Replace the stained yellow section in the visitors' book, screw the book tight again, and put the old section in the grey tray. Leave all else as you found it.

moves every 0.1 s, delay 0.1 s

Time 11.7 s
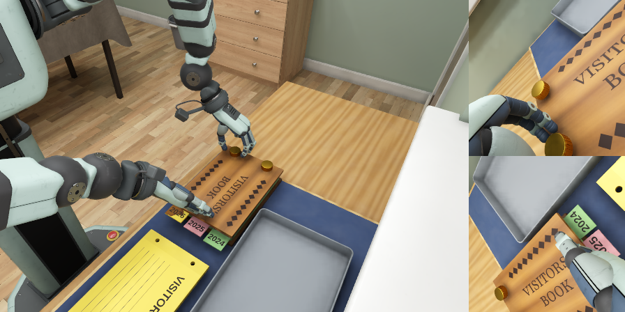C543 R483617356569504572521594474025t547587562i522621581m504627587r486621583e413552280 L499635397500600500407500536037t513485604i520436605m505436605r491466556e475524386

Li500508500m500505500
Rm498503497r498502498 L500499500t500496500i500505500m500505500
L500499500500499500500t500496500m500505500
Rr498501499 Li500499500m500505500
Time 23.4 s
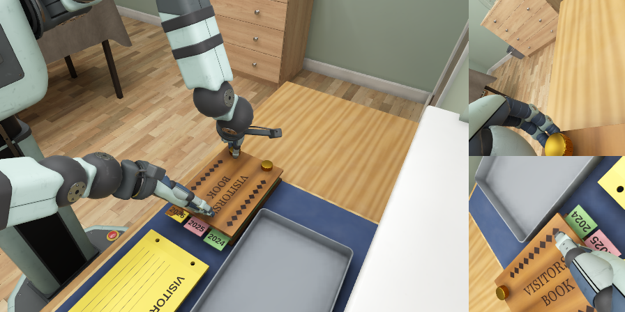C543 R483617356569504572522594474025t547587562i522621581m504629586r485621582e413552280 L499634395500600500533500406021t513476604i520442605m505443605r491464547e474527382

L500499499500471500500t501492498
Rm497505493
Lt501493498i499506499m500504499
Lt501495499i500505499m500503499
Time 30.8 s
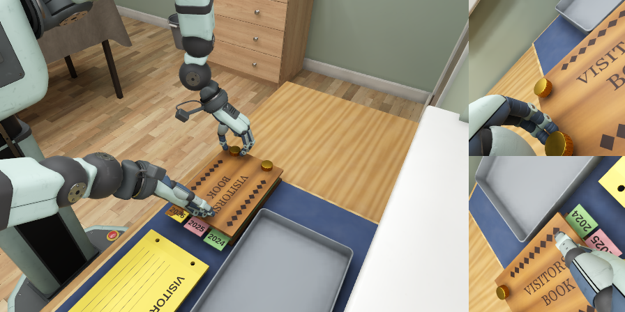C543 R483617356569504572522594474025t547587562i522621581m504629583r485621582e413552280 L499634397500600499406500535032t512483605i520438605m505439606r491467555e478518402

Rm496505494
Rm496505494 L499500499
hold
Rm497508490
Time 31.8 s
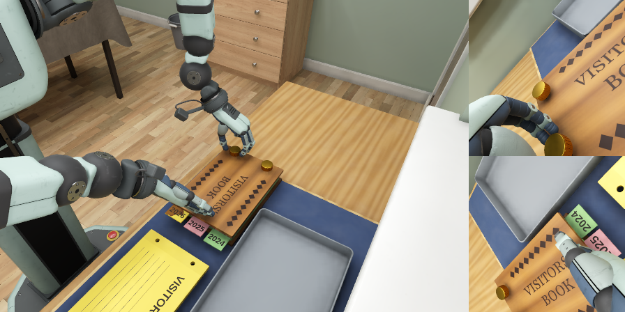C543 R483616356569504572522594474026t547587562i522621581m504629586r485621582e413552280 L499635397500600499407501536032t512483605i520438605m505439606r491467555e478518402

Rm497505493 Lt500494500i500504501m500506500
L500499500t500494500i500505500m500506500
Lt500499499i500502499m500501499
L499499501500499500500t500496499i500503499m500503499
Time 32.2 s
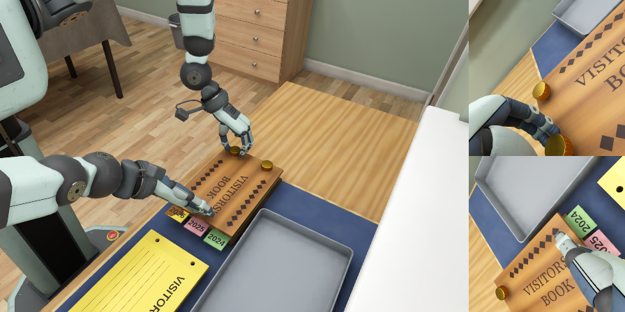C543 R483617356569504572522594474025t547587562i522621581m504629586r485621582e413552280 L499634397500600499407501536023t513478605i520442606m505443606r491467555e478518402

Lt501491498i500504499m500504498r500500498
L498499500500495500500e498498496
L498500500501484501500i499505499m500505498r500500497e494496481
Rm496505493 L498500500501475501500i499506499
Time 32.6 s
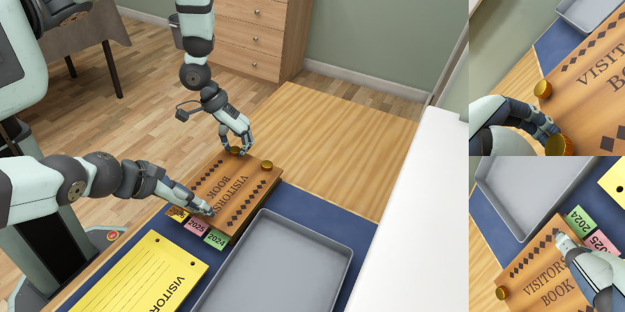C543 R483617356569504572521594474025t547587562i522621581m504629586r485621582e413552280 L499635397500600500403500526021t513476604i520442605m506443605r491466553e477517399

L498499500501472500500t501492498m500506498r500500498
L498500500501470500500t501490497i499507498m499507498r500500498
L498500500500466500500t501489497r500500498
Rm497505494 L498499500500463499500i499507498r500500498
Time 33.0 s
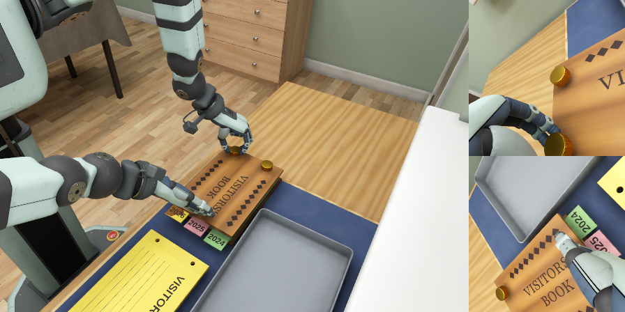C543 R483617356569504572522594474025t547587562i522621581m503628586r485621582e413552280 L499634396500600500402500481020t512476604i520442605m505443605r491466551e470519381

L498499500501460500500m500507498r500499498
Rm497505493 L499500500501452500500r500499498
L499500500501446500500t501491498m500506498
L500499499501443500500t501493498i499505499m500504499r500499499
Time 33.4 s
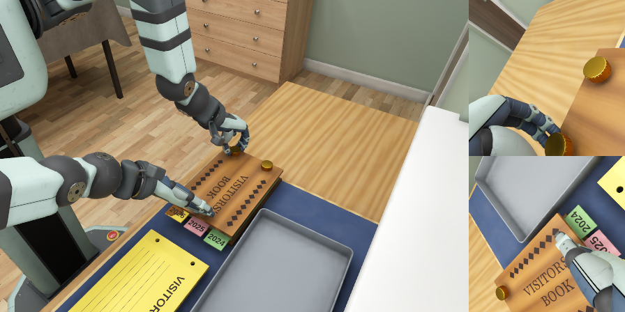C543 R483617356569504572522594474025t547587562i522621581m503628586r485621582e413552280 L499634396500600500436500423020t512476604i520443605m505444605r491465548e466521373

Rm497505494 L500499499501443500500r500499499
Rm497505495 L500500499500443500500t502491497i499505499m500505498r500499499
Rm497505494 L500500499500443500500t502489497i499506499m500506498r500499499
Rm497506493 L501499499500443500500t502491498m500505498
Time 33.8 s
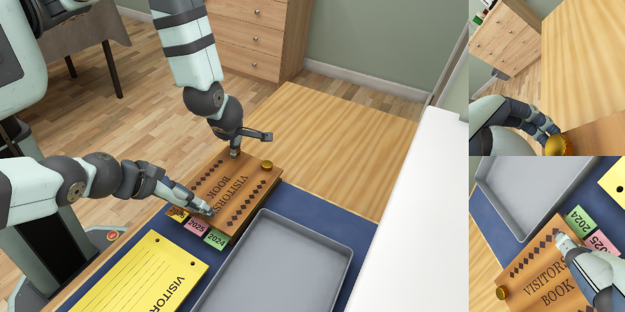C543 R483617356569504572522594474025t547587562i522621581m504629586r485621582e413552280 L499634395501600500515500401020t512476604i520443605m505444605r491464547e473525379

Rm497506492 L501499499500452501500t502490498m500506498
Rm497506491 L500499500500474501500t502489497i499507498
Lm500507497
Rm496505493 Lt503491498m500506498
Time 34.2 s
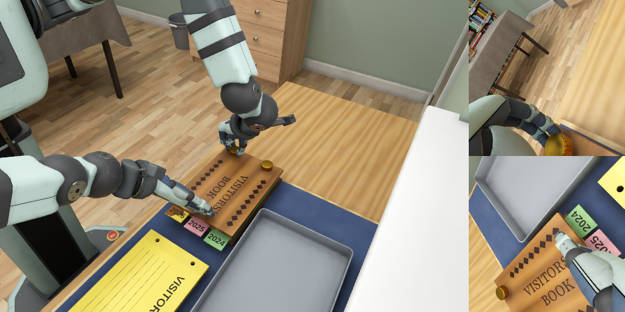C543 R483617356569504572522594474025t547587562i522621581m504629585r485621582e413552280 L499634395500600500556501417020t512476604i520443605m505443605r491464547e478529386

L500499499500500500500t502493498i499505499m500505498
hold
Lt502492498
Lt501495499i499504499m500503499
L500499500500501499500t500499500i500501500m500501500
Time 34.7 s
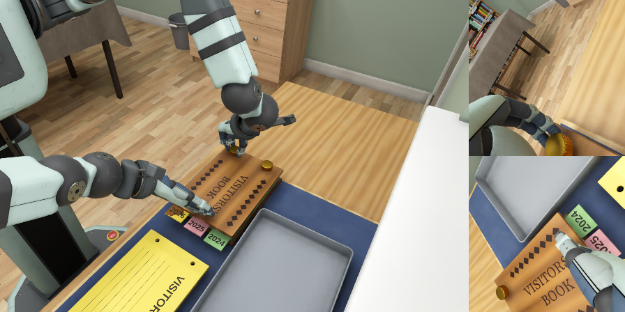C543 R483617356569504572522594474025t547587562i522621581m504629585r485621582e413552280 L499634395499600501556501417021t512476604i520442605m505443605r491464547e478529386

L499499500500510499500t500501500i500499500m500499500
L499500500499531500500
L498500501500549500500t500501500i500499500m500499500
L497499501500556500500t500501500i500499500
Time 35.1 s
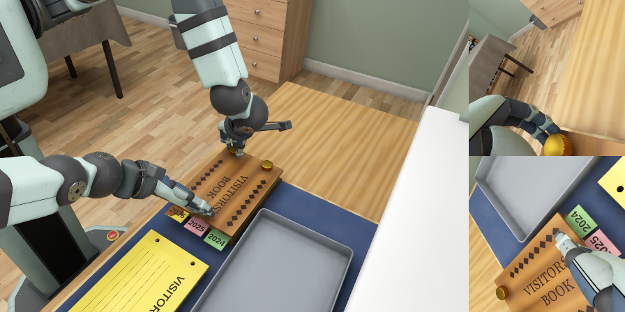C543 R483617356569504572522594474025t547587562i522621581m504629586r485621582e413552280 L499634395500600500519500402024t512478604i520441606m505441606r491464547e473526380

L497499501500557500500t500504500i500496500m500497500
L498500502499556500500i500497500
L499500502499556500500t500504500r500501502
L500500502499556500500i500501500r500502505
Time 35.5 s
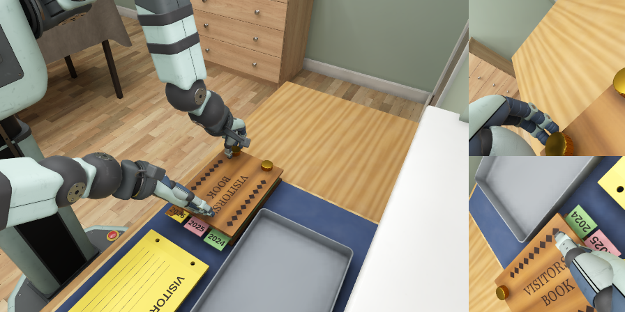C543 R483617356569504572522594474025t547587562i522621581m504629586r485621582e413552280 L498634396500600500439500421031t512481604i520437606m505439606r491464547e466521373

L500500501499553499500r500502506
L500499501499545499500r500501505e507498512
L500499501499537499500r500500504e509497516
L500499500499534500500
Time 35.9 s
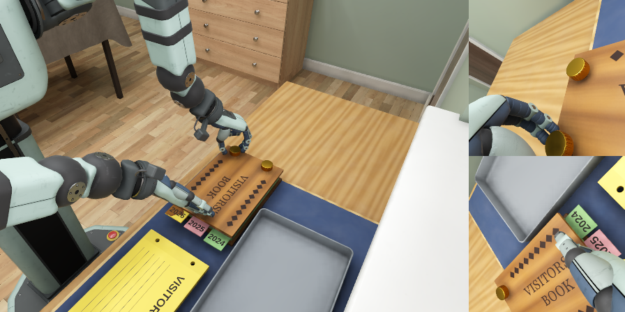C543 R483617356569504572522594474025t547587562i522621581m504629586r485621582e413552280 L498634397500600500403500477031t512483604i520439606m505438606r491466554e468519377

L500500500500532500500
L501500500500531500500
L501499500499530500500e517499548
L501499500499527500500
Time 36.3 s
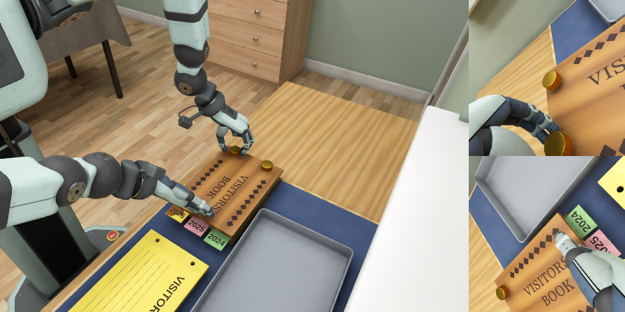C543 R483617356569504572522594474025t547587562i522621581m504629586r485621582e413552280 L499634397500600500402500522031t512483604i520439606m505438606r491466555e476517396

L501499499499516499500
L499499499500506499500
hold
hold
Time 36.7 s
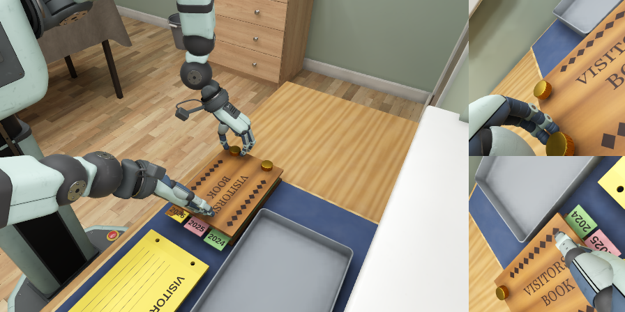C543 R483617356569504572522594474025t547587562i522621581m504629586r485621582e413552280 L499634397501600500407500536031t512483604i520439606m505438606r491466555e478518402

hold
Li500501500m500501500
Lt500497501i500505500m500505500
L499499499t500495501i500506500m500506500
Lt500495500i500506500m500506500
Lt501498499i499503499m500501499
